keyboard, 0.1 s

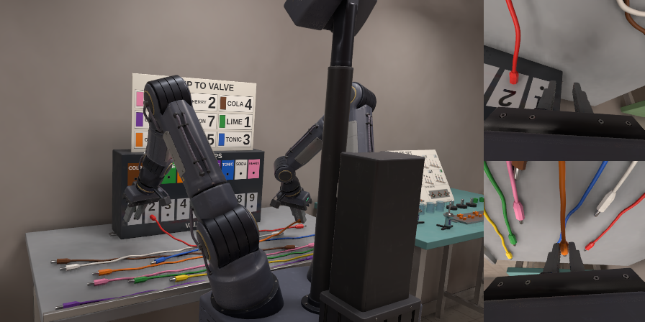R 229 398 1400, 35 85 40, -75 0 66, 14. L -330 379 1260, -41 85 33, -62 0 -78, 29. Base. Camera 475, 1 14 99, 100 -5 0

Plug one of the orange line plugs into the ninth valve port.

R> a7 r6 w6 q4 x14 L> a10 f2 s12 q4
